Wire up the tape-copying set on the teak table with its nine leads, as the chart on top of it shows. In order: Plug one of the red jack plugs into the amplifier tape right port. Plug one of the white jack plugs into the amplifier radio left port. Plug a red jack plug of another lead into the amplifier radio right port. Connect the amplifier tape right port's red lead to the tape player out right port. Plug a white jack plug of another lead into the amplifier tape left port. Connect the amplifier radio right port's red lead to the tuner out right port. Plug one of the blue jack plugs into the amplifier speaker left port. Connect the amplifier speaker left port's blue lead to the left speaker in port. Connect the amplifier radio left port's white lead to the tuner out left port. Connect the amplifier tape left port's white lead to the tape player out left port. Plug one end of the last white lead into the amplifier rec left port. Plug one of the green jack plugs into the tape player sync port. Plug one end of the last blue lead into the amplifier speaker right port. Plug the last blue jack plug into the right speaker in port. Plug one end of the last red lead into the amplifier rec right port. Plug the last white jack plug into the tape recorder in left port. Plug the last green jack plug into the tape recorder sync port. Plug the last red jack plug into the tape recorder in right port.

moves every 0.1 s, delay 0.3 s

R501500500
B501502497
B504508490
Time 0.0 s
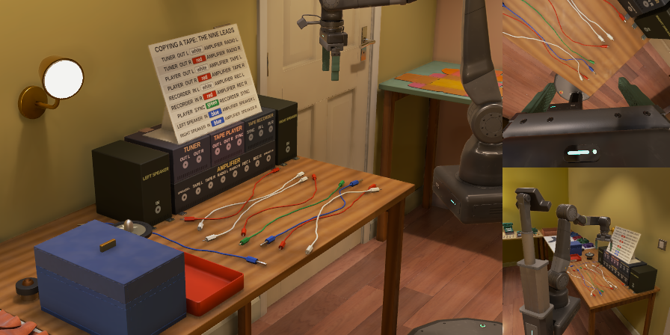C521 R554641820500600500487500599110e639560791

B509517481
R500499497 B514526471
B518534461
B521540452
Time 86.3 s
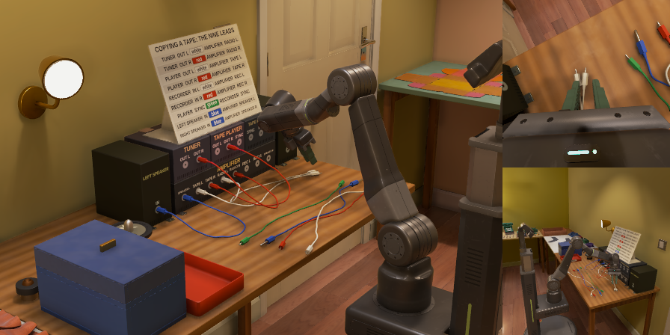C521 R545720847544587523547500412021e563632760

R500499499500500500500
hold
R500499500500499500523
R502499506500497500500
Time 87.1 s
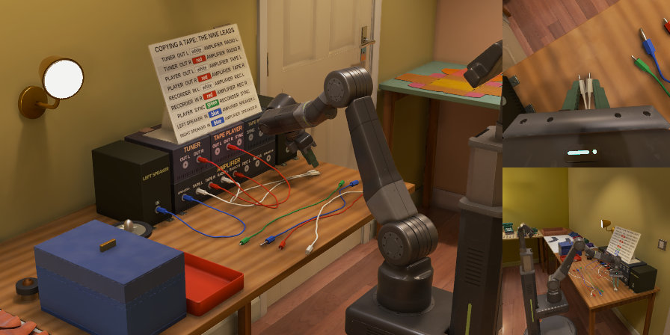C521 R546723850545587521543500410021e561635764

R503512510500495500500
R502514504
R502512499
R503508494
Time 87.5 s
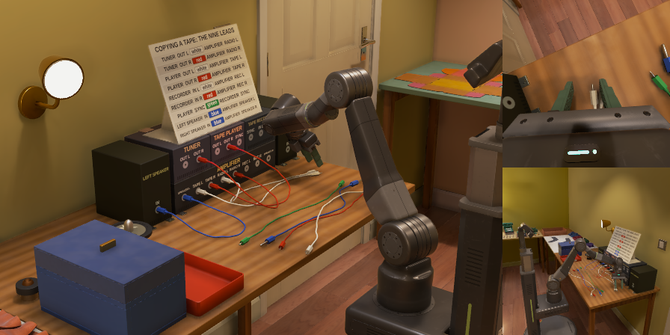C521 R548725859542587527555499416044e561637768

R505503490
R504500487
R501499486
R495499489
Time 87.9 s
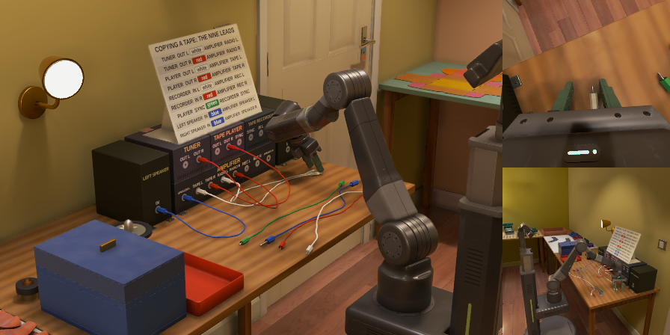C521 R549730858542587527556499417044e561638769

R490499492
R488500494
R489500494
R493500496
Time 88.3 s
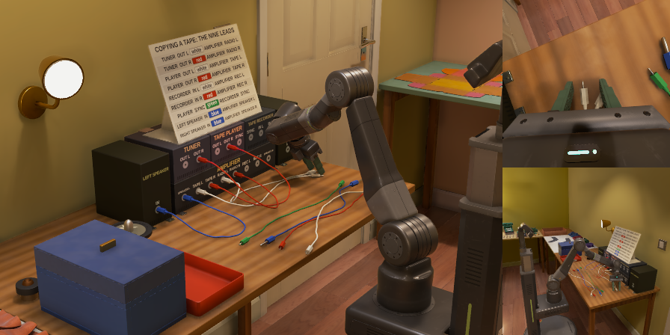C521 R549730854542587528556500417044e562636766

hold
hold
hold
R499500500501502501500
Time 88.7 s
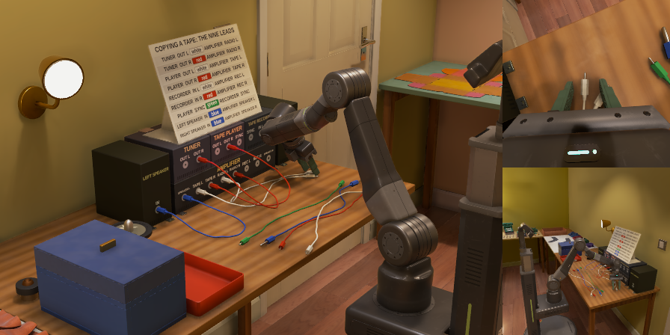C521 R545730852542587527556499417044e560636765

R498501500501504501500
R497501500500504500500
R498501500500504500500
R499501500
hold
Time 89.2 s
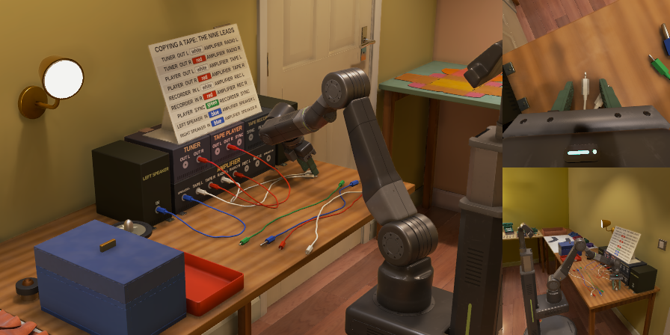C521 R544730852542587526553500415044e559637766

hold
R499501499501500501460
R500501499501500501460
R500501499500500501460
hold
